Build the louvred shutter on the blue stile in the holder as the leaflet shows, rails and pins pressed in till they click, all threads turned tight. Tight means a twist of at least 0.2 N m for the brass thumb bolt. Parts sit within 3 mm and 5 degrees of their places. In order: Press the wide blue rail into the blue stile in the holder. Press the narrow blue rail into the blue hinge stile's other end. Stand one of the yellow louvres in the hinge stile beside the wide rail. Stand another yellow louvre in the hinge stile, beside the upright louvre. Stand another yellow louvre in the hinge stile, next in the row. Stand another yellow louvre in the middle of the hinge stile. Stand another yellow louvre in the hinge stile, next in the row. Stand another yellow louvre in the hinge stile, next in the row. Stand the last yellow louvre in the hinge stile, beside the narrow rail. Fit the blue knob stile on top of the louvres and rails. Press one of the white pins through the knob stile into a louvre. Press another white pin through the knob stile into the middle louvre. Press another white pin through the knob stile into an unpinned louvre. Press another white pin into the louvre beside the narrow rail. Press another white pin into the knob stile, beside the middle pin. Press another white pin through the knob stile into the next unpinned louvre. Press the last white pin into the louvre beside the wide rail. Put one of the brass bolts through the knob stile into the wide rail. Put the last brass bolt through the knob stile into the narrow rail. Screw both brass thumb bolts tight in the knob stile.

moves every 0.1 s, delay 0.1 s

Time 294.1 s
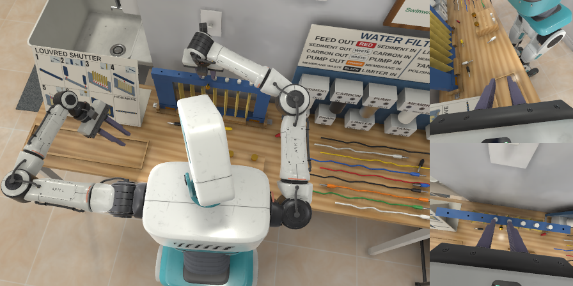C565 R499760436505595530599500485034e561712382 L424801390554583485459511410034e362753330

R542505476497500500500 L549500482508519506500
R545506475497500500500 L549501482507520506500
R546508475497500500500e549503486 L549502482506521506500
R546509475497500500500e547504483 L549503482506521505500e529522549
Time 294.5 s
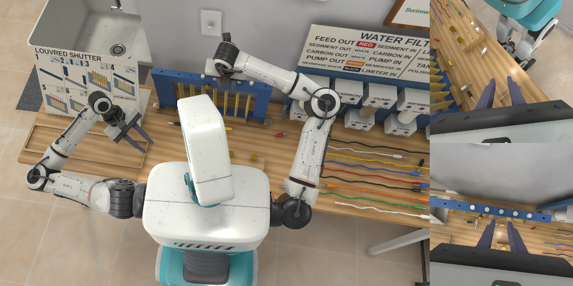C565 R518763425504596528599500485034e583713378 L445801383540590480433514428034e370771347

R545510475497500500500 L549504482505521505500e529506549
R545511475496500500500 L548505482504521505500e532496550
R545512475 L548505482503521504500e538491550
R545512475497501500500 L548506482502521504500e543486549
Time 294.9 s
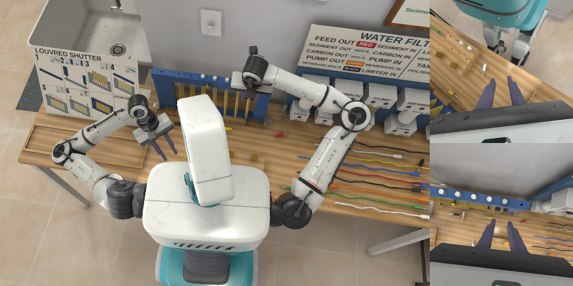C565 R538767415503597524599500485034e603717369 L467803375525594476412511454034e385771370

R545513475497501500500 L548507482502521504500e550482547
R545514476497500500500 L548508482502521504500e556489541
R544515476497500500500 L548508482500521503500e561489534
R544516475497500500500 L547509483499520503500e564489527
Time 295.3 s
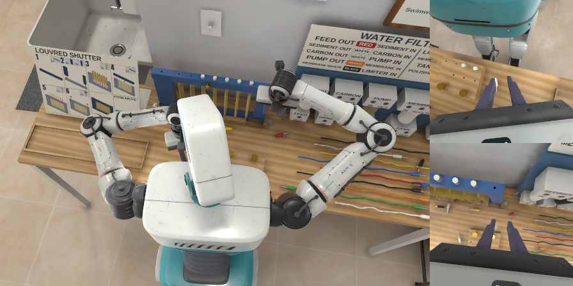C565 R560774403503598521599501485034e620724355 L490807367507596472401504489034e410765389

R543517475497500500500 L544509484499519503500e562493519
R543518477497500500500 L540509485499518502500e557490512
R539516479497500500500 L532507488499514501500e543488507
R535515480 L524506492499509501500
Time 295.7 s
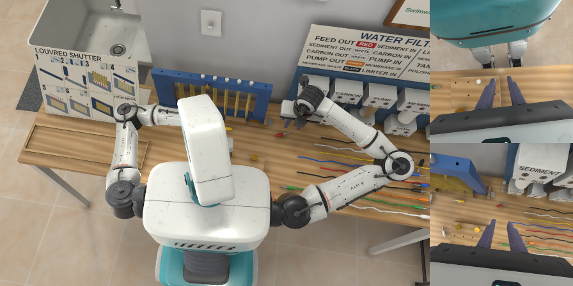C565 R578781394502598517599501485034e631733337 L506811361496595470401499513034e434760395

R528513484498500500500 L513503496499505500500
R520509489
R510505495
hold
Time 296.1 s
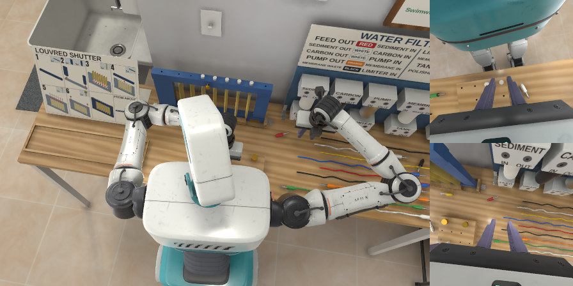C565 R585785390502599516599501485034e634739327 L508811361495595470401499516034e439760395

R501500500
hold
hold
hold
L501507500
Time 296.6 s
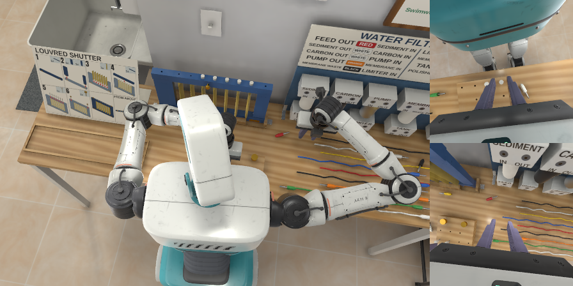C565 R585785390502599516599500485034e634739327 L508811361495595470401500516034e438760395

L501514501
L501515501
L500511500
L500506500
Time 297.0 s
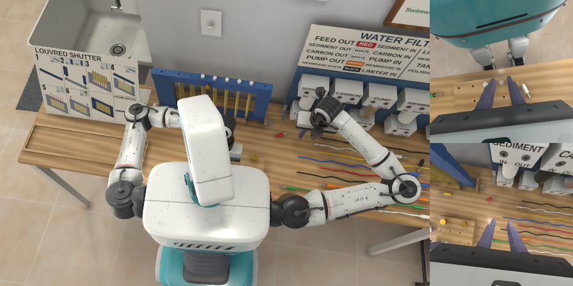C565 R585785390502599516599500485034e634739327 L508817361495595470401500516034e438763395

L500502500
hold
hold
L500500500500500500466
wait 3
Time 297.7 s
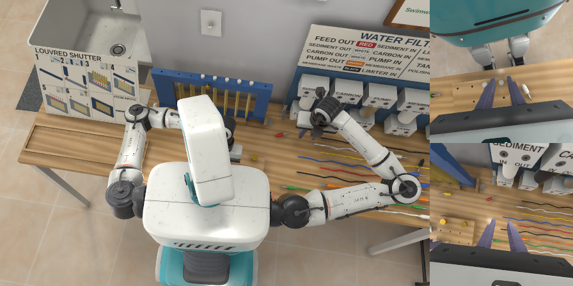C565 R585785390502599516599500485034e634739327 L508818361495595470401500516023e438763395

hold
hold
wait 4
L500486500
L500471501
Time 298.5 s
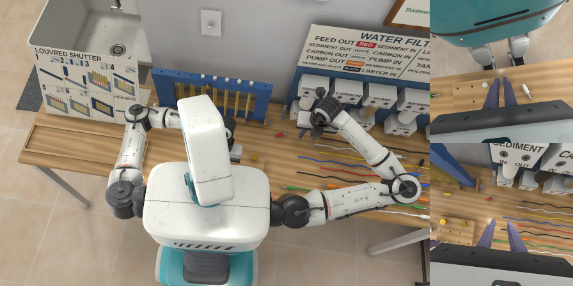C565 R585785390502599516599500485034e634739327 L508817361495595470401500516012e438762395

L498465504501497500500
L496464509501494501500e493471504
L493464519502489501500e486463503
L491465527503484501500e479468502
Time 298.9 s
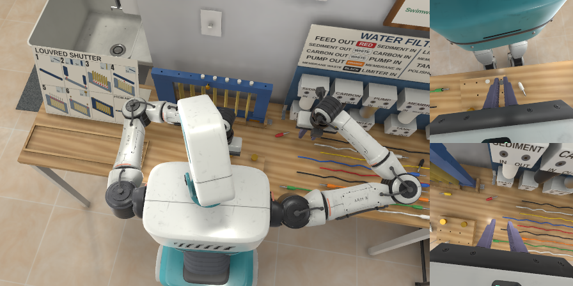C565 R585785390502599516599500485034e634738327 L507801364497596471400499509012e435750396

L488466533503480501500e475476499
L487467536503478501500e474478497
L486467538503477501500
L486469538503476501500e476476494
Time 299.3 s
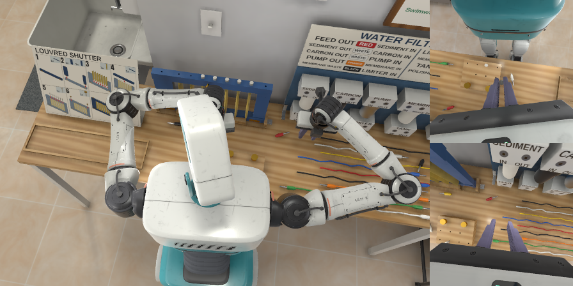C565 R585785390502599516599500485034e634739327 L501787378504597476402499478012e425740395

L486469539502476500500e477472492
L486470539502476499500e479475491
L486471540502476499500e483482492
L485471541501475499500e487485493
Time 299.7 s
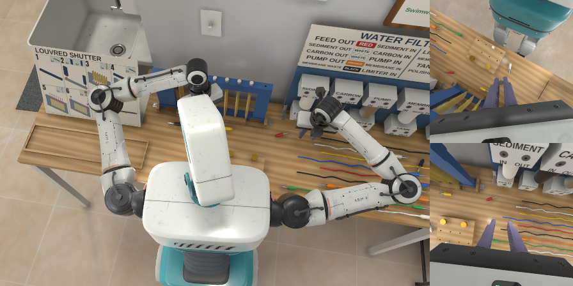C565 R585785390502599516599500485034e634738327 L495773395513597481417500444012e416730391

L485472541500474499500e489487493
L484474542500474498500e492488494
L484475543500474498500
L485476543499474497500
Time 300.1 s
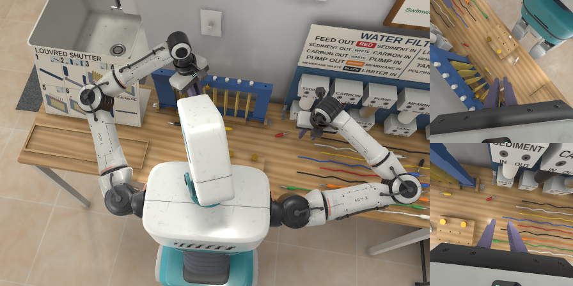C565 R585785390502599516599500485034e634738327 L488761414521597488444502417012e412724389

L485478542499475497500
L487481542499477497500
L491488538499482498500
L496496533499489499500
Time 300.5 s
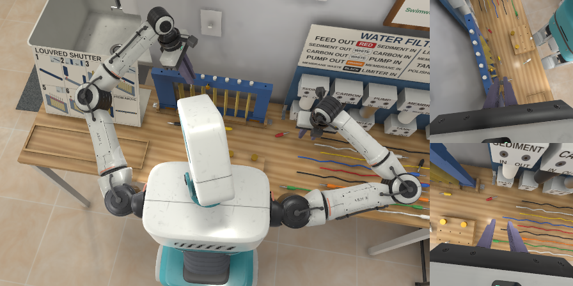C565 R585785390502599516599500485034e634738327 L481752432530595494477501403012e415721389

L501502527500495499500e516496503
L503505520501498500500
L502503511
L501501504
